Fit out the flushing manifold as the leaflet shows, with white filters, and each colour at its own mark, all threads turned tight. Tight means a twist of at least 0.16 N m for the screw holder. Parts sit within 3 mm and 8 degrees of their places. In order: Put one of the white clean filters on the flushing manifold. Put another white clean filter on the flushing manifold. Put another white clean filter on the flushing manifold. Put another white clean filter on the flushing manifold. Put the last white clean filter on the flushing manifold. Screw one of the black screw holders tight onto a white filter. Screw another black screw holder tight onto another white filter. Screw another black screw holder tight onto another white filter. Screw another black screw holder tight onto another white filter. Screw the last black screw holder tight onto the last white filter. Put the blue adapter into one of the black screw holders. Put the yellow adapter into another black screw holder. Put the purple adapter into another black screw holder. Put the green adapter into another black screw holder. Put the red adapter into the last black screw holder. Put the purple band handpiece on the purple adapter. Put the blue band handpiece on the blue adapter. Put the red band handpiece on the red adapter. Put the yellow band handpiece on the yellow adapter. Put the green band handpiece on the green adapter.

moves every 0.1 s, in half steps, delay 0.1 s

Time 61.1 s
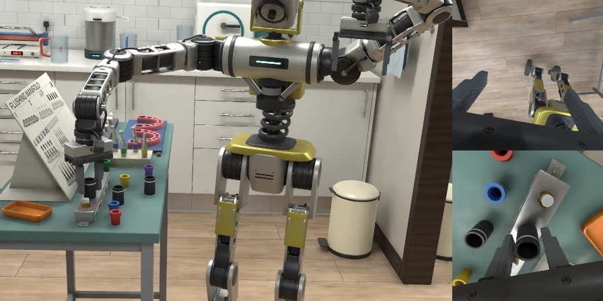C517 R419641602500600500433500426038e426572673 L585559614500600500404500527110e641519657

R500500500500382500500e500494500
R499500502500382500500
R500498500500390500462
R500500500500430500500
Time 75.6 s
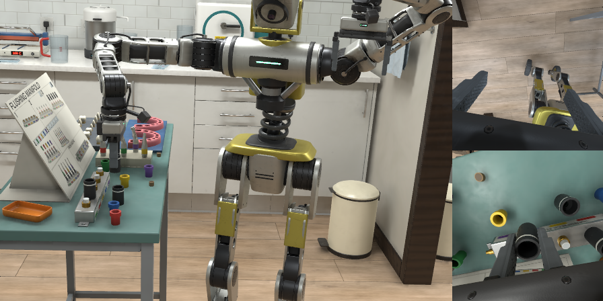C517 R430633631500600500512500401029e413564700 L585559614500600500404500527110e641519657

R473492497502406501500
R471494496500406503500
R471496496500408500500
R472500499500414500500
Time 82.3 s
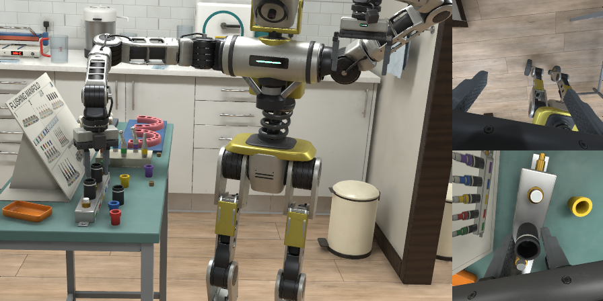C517 R418640630500600500587500549038e413565700 L585559614500600500404500527110e641518657

R500500500500386500500
R500500500500382500500
R500500500500380500500e500496500 Le499500502
R500500500500380500500
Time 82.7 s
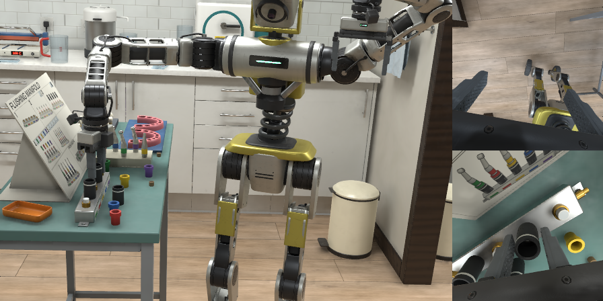C517 R418640630500600500521500598038e413566700 L585559614500600500404500527110e641518657

R501500498500382500500
R500500500500382500500
R500500500500380500500
R500500500500380500500e503496500
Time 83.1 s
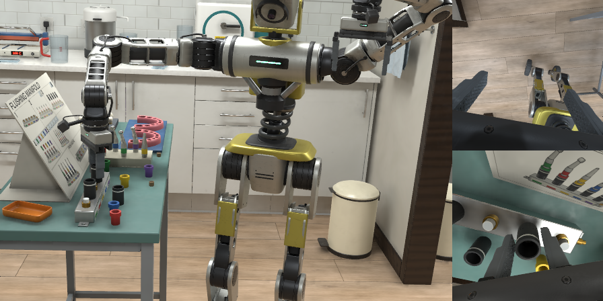C517 R418640630500600500437500578038e413566700 L585559614500600500404500527110e641518657

R500500500500380500500
R500500500498382499500
R499502502500382500500
R500500500500380500500
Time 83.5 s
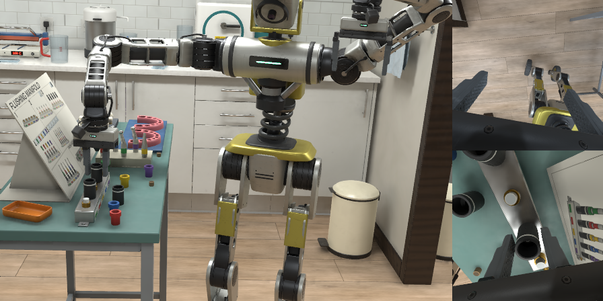C517 R418640631500600500400500500038e413566700 L585559614500600500404500527110e641518657

R501500498500380500500e502498501
R500500500500382500500
R500500500500382500500
R500500500500380500500
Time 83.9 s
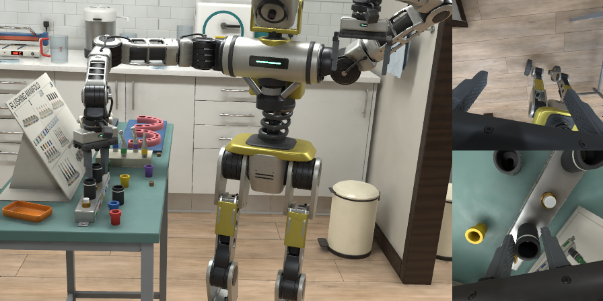C517 R418640630500600500438500422038e413566700 L585559614500600500404500527110e641518657

R500500500500380500500e499498502
R500500500500382500500
R500500500500382500500
R500500500500388500462
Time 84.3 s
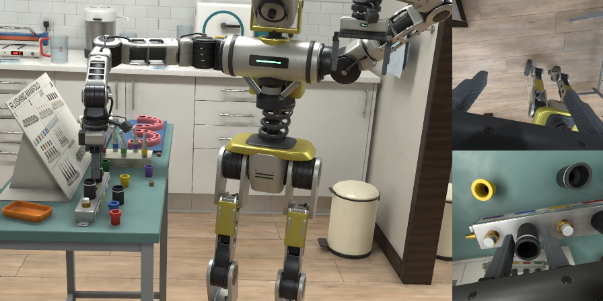C517 R418640630500600500522500402038e413567700 L585559614500600500404500527110e641518657

R500500500500430500500
R500500500500476500500
R500500500500496500500
R500500500500508500500
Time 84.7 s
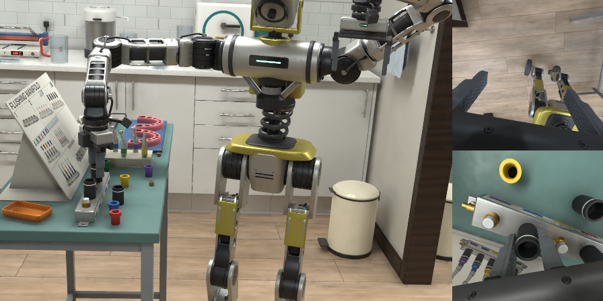C517 R418640630500600500560500420029e413567700 L585559614500600500404500527110e641518657

R500500500500550500500e500492497 Le499500502
R500500500500594500500
R500500500500616500500
R500500500500620500500
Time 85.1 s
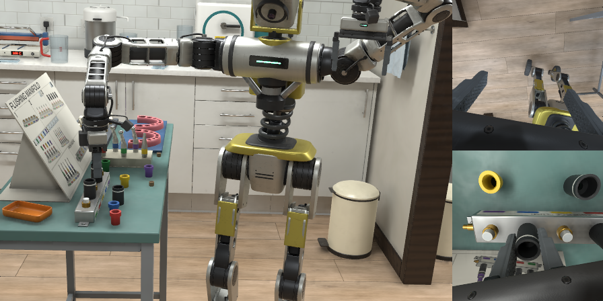C517 R418640630500600500518500402029e413566700 L585559614500600500404500527110e641518657

R500500500500620500500
R500500500500618500500e501496498 Le500502500
R500500500500618500500
R500500500500620500500
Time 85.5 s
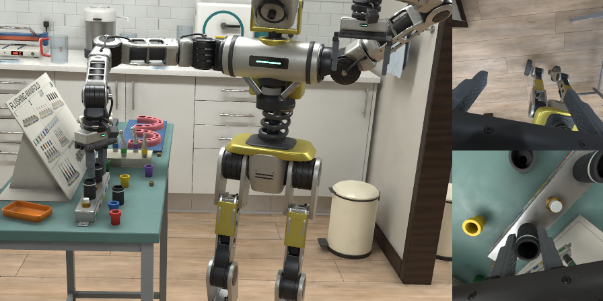C517 R418640630500600500434500425029e413566700 L585559614500600500404500527110e641518657

R500500500500620500500
R500500500500620500500e503496500
R502498501500620500500
R502498501500620500500
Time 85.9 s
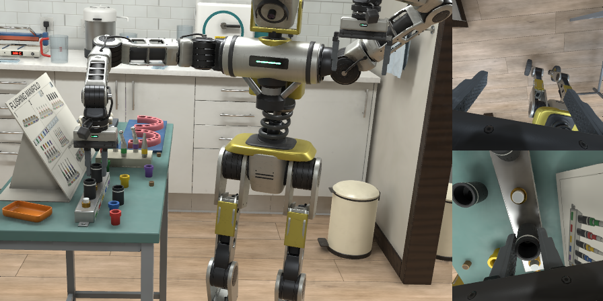C517 R418640630500600500400500505029e413566700 L585559614500600500404500527110e641518657

R502498501500618500500
R502498501500618500500e502498501
R502498501500620500500
R502498501500620500500
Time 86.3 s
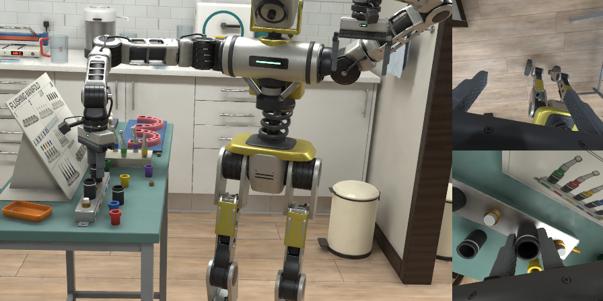C517 R418641630500600500441500581029e413566700 L585559614500600500404500527110e641518657

R502498501500620500500e502494501
R502498501500620500500
R502498501500618500500
R502498501500618500500
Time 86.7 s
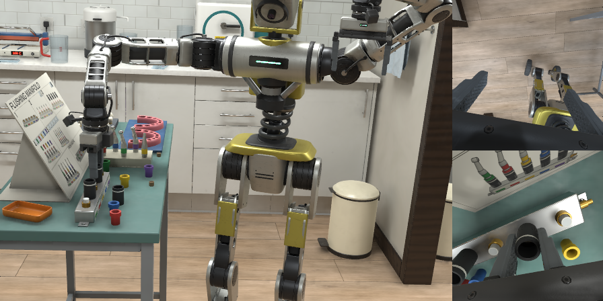C517 R418641630500600500527500596029e413566700 L585559614500600500404500527110e641518657

R503498500500620500500
R501498498500612500500e501496498
R501498498500570500500
hold
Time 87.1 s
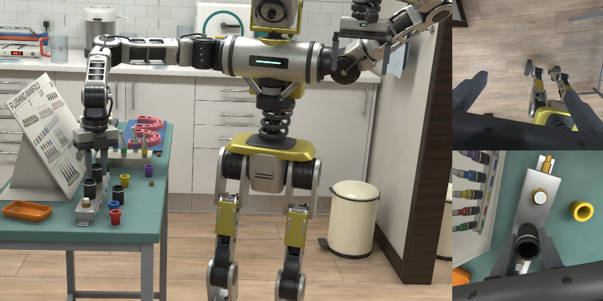C517 R418641631500600500589500546029e413566700 L585559614500600500404500527110e641518657

R500498500500504500500
hold
R500498500500500500510
R501498498500500500509
hold
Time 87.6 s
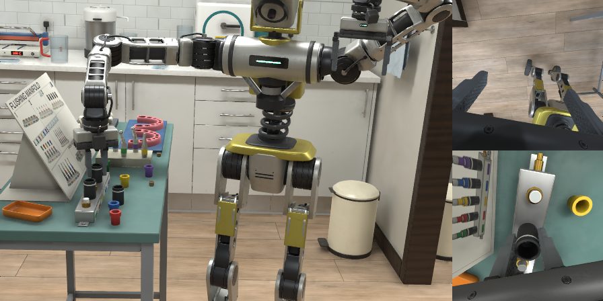C517 R418641630500600500591500542034e413566700 L585559614500600500404500527110e641518657

hold
R499500502500492500500
R499500502500450500500
R500500500500406500500
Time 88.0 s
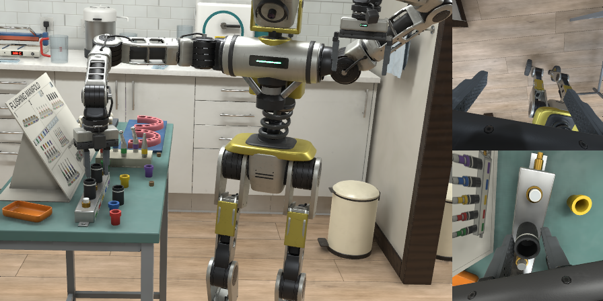C517 R418640630500600500590500544038e413566700 L585559614500600500404500527110e641518657

R500500500500386500500
R500500500500382500500e500496500 Le499500502
R500500500500380500500 Le501506496
R500500500500380500500
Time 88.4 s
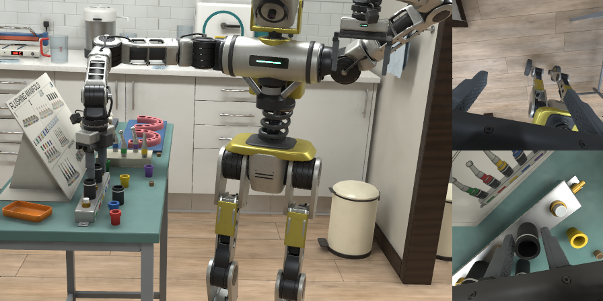C517 R418640631500600500533500594038e413566700 L585559614500600500404500527110e641518657

R500500500500382500500
R500500500500382500500
R500500500500380500500
R500500500500380500500e502498501
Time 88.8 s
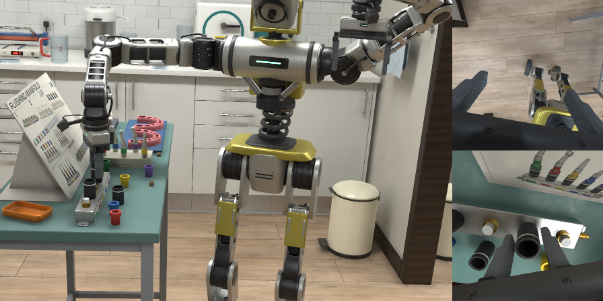C517 R418640630500600500447500585038e413566700 L585559614500600500404500527110e641519657

R500500500498382499500
R500500500498382499500
R499502502500382500500
R500500500500380500500e501496498 Le499500502
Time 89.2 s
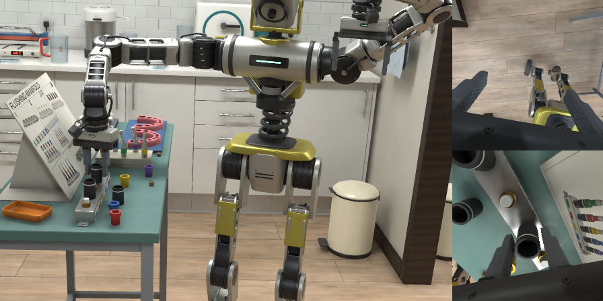C517 R418640630500600500401500512038e413567700 L585559614500600500404500527110e641518657

R500500500500380500500
R501498498500382500500
R500500500500382500500
R500500500500380500500
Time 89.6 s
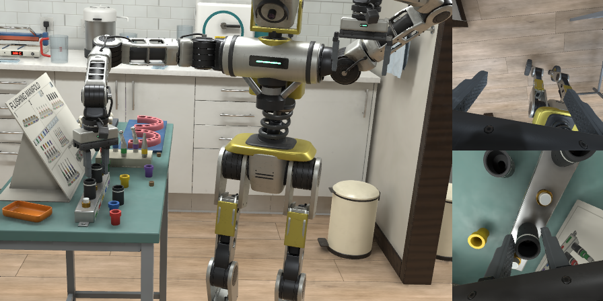C517 R418640630500600500429500430038e413566700 L585559614500600500404500527110e641518657

R500500500500380500500e499498502
R500500500500382500500
R500500500500382500500
R500502500500390500462
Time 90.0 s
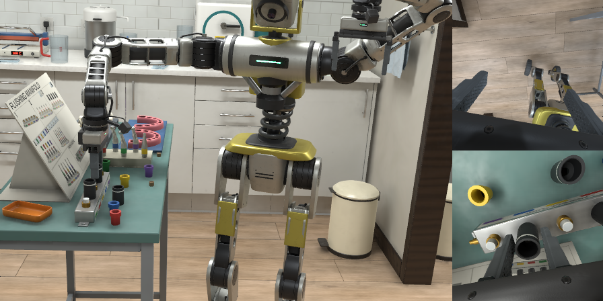C517 R418640630500600500510500401038e413567700 L585559614500600500404500527110e641518657

R500500500500430500500
R500500500500474500500
hold
R500498500500508500500e498494499
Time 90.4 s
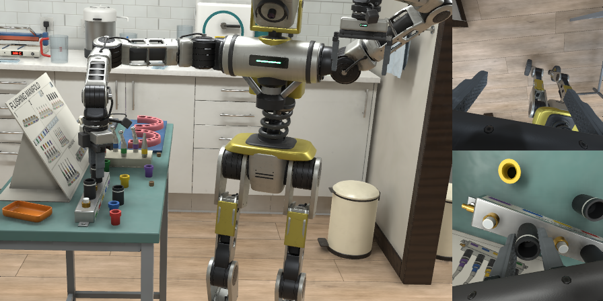C517 R418640630500600500560500420029e413567700 L585559614500600500404500527110e641518657

R500498500500550500500e500494500
R500498500500596500500
R500498500500616500500
R500498500500618500500e500496500 Le499500502
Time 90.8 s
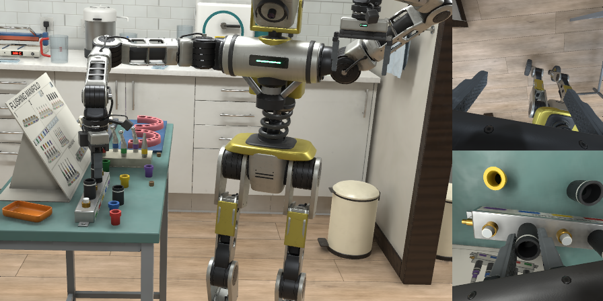C517 R418641630500600500527500404029e413567700 L585559614500600500404500527110e641518657

R500498500500618500500
R500498500500620500500
R500498500500620500500
R500498500500618500500e500494500 Le499500502
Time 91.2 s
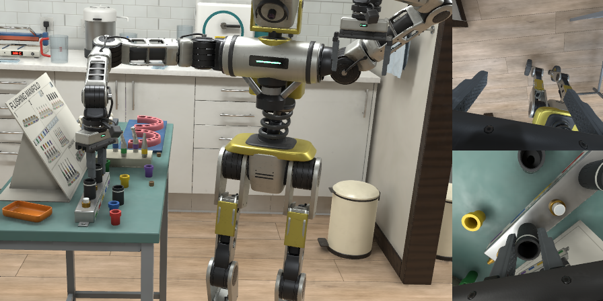C517 R418641630500600500442500419029e413567700 L585559614500600500404500527110e641518657

R500498500500618500500
R500498500500620500500
R502498501500620500500
R502498501500620500500
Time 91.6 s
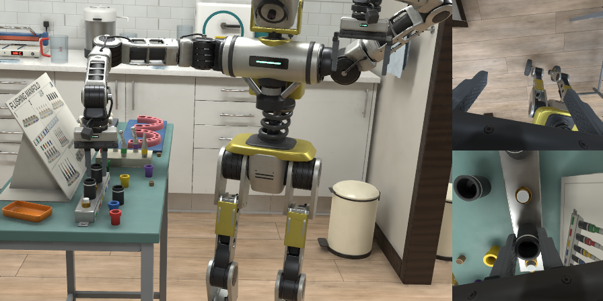C517 R418641630500600500400500494029e413566700 L585559614500600500404500527110e641518657

R502498501500618500500e503494500
R502498501500618500500
R502498501500620500500
R502498501500620500500
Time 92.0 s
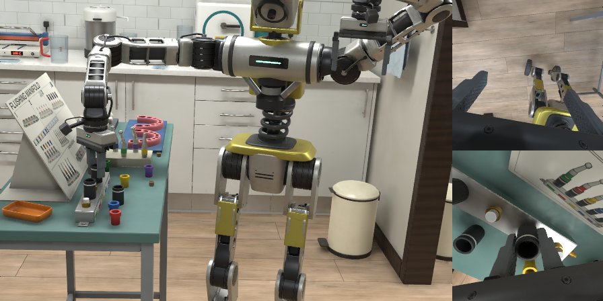C517 R418641630500600500433500574029e413566700 L585559614500600500404500527110e641518657

R502498501500618500500
R502498501500618500500e500494500 Le500502500
R502498501500620500500
R503496500500620500500
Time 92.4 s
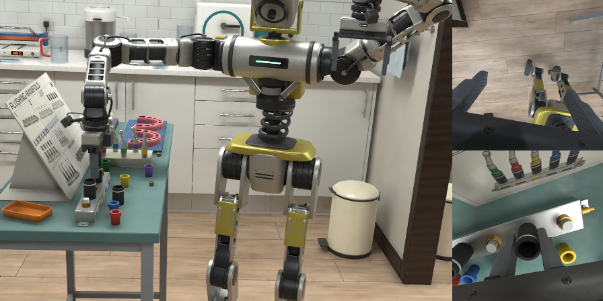C517 R418641630500600500516500599029e413566700 L585559614500600500404500527110e641518657

R503496500500618500500
R501496498500610500500
R501496498500570500500
R501496498500526500500
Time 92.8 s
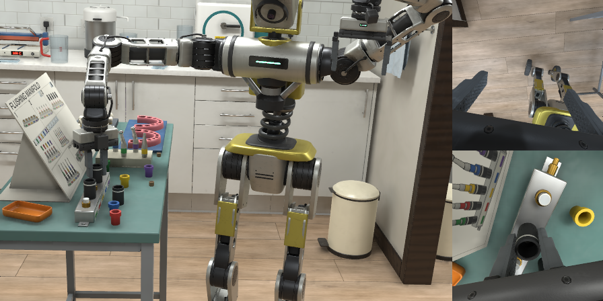C517 R418641631500600500586500552029e413566700 L585559614500600500404500527110e641518657

hold
hold
R501496498500500500510
R501496498500500500509
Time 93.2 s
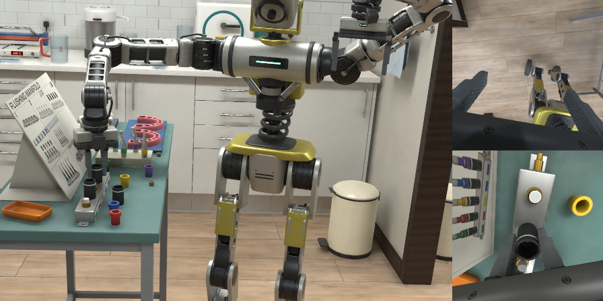C517 R418641631500600500591500541029e413566700 L585559614500600500404500527110e641518657

hold
hold
R499502502500492500500
R499502502500450500500e502494501
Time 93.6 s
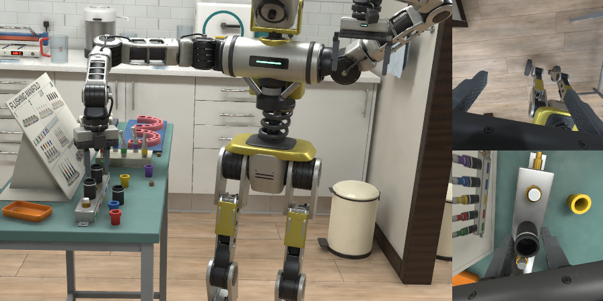C517 R418640630500600500591500541038e413566700 L585559614500600500404500527110e641518657

R499502502500406500500
R500500500500386500500
R499500502500382500500
R500500500500382500500
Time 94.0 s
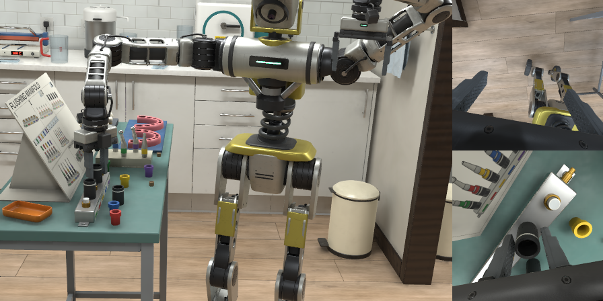C517 R418640630500600500553500585038e413566700 L585559614500600500404500527110e641518657

R500500500500382500500e502496501
R500500500500382500500
R500500500500382500500
R500500500500382500500
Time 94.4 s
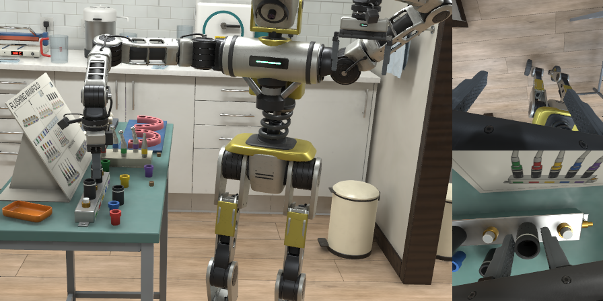C517 R418640630500600500468500595038e413566700 L585559614500600500404500527110e641518657

R500500500499382502500
R500500500499382502500e502496501
R500500500500382500500
R500500500500382500500
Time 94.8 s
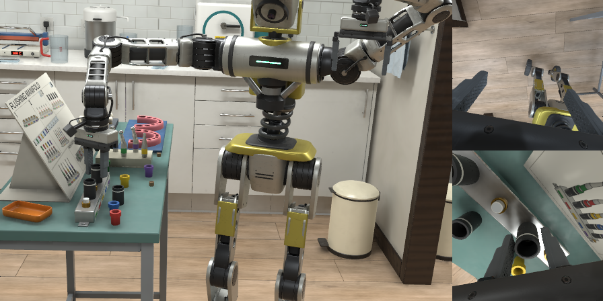C517 R418640631500600500406500535038e413566700 L585559614500600500404500527110e641518657

R500500500500382500500
R500500500500382500500
R500500500500382500500e501496498 Le499500502
R500500500500380500500 Le500508497
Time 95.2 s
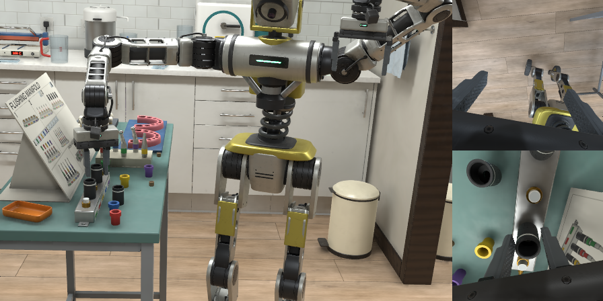C517 R418640630500600500414500449038e413567700 L585559614500600500404500527110e641518657

R501498498500388500462
R500500500500432500500
R499500502500476500500
hold
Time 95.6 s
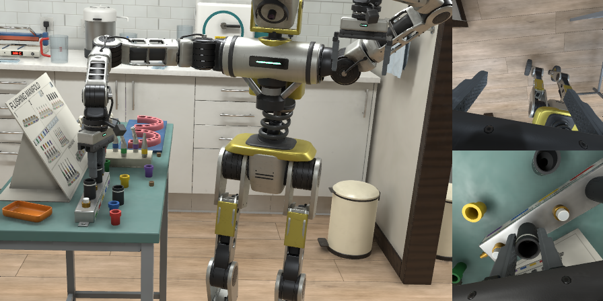C517 R418640630500600500470500404029e413567700 L585559614500600500404500527110e641519657

R500500500500508500500
R500500500500550500500
R500500500500594500500e503498497
R499500502500614500500
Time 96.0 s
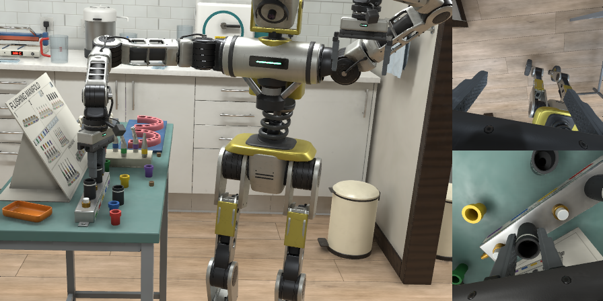C517 R418640630500600500458500409029e413567700 L585559614500600500404500527110e641519657

R499500502500618500500
R499500502501620498500e503498500
R500500503500620500500
R502500501500618500500
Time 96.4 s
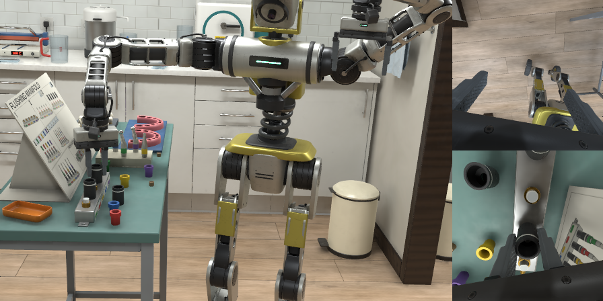C517 R418640630500600500403500474029e413566700 L585559614500600500404500527110e641519657

R502500501500618500500e500496500 Le499500502
R502500501500618500500
R502500501501618498500
R502500501500618500500
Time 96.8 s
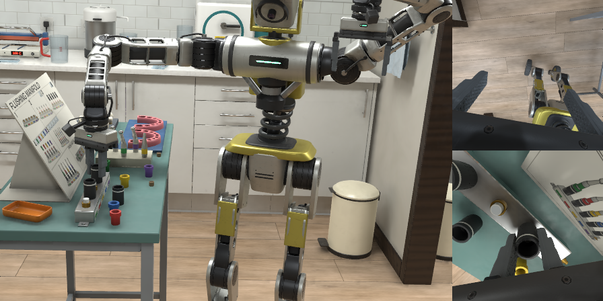C517 R418640630500600500419500559029e413566700 L585559614500600500404500527110e641518657

R502500501500620500500
R502500501500620500500e500494500 Le499500502
R502500501500618500500
R503500500498618499500
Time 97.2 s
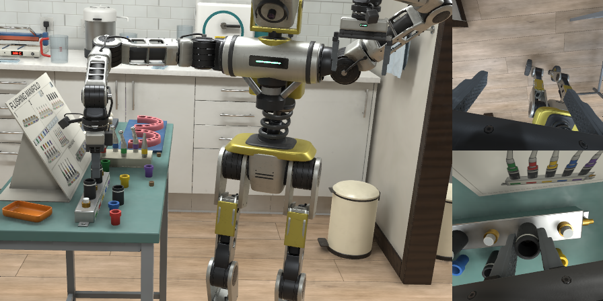C517 R418640630500600500495500600029e413566700 L585559614500600500404500527110e641518657

R503500500498616499500
R500498500500602500500
R500498500500586500500e501496498
R500498500498566499500
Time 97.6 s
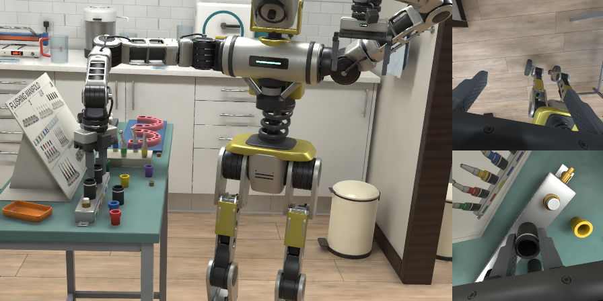C517 R418641630500600500570500571029e413566700 L585559614500600500404500527110e641518657

R500498500498548499500
R500500500500528500500
hold
hold
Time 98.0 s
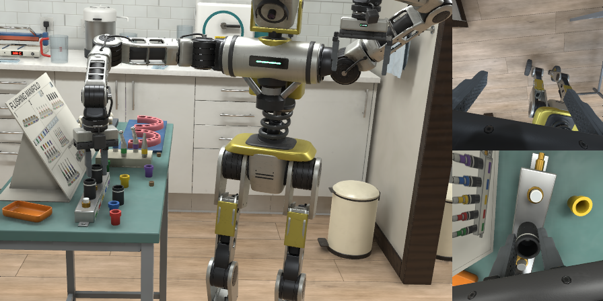C517 R418640630500600500591500542030e413566700 L585559614500600500404500527110e641518657

R500500500500500500511
hold
hold
hold
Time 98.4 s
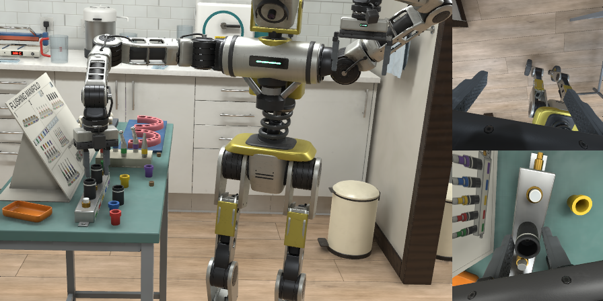C517 R418640630500600500591500542040e413566700 L585559614500600500404500527110e641518657

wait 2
R500476500
R500454503
R499450513500494500500
R497458527500484500500
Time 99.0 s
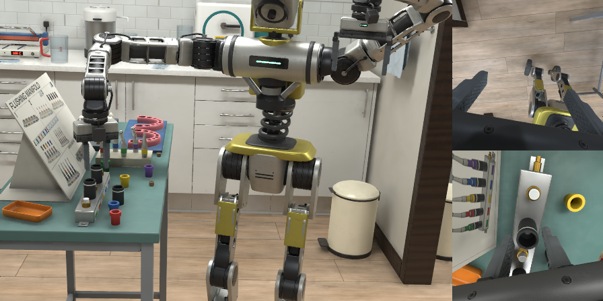C517 R418634631500600500591500542040e413565701 L585559614500600500404500527110e641518657

R492464554500464500500
R488468580500446500500
R486474597500436500500
R485476602503432500500
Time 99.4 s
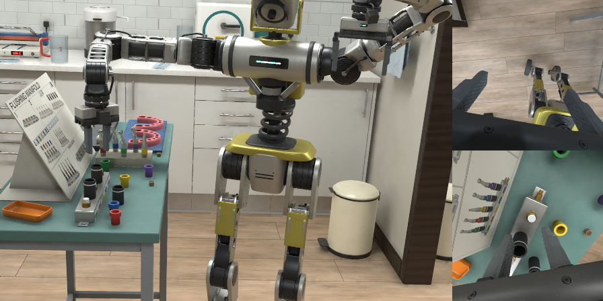C517 R417626644500600499573501568040e411564714 L585559614500600500404500527110e641518657

R482480602503432500500
R478482601500430500500
R475484601500430500500e529530600
R474484602502428501500e534536594
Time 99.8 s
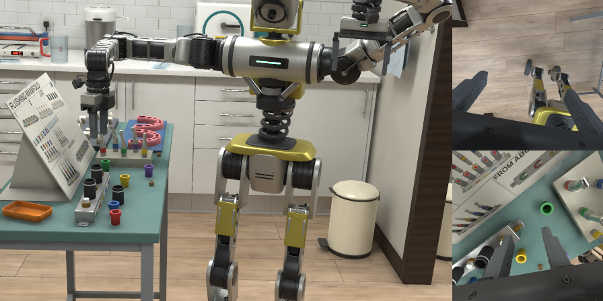C517 R413622667500600499530501595040e414568737 L585559614500600500404500527110e641518657

R472486601503428500500
R468488600503428500500
R467490599500428500500
R464490599500428500500e551506572
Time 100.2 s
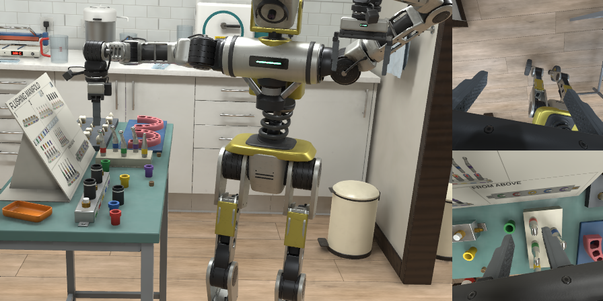C517 R407619689500600500476500597040e423575756 L585559614500600500404500527110e641518657

R459492598503426500500e548482564
R458492596502426501500e547482555
R456494595500426500500e546482548
R454496595500426500500e539476537
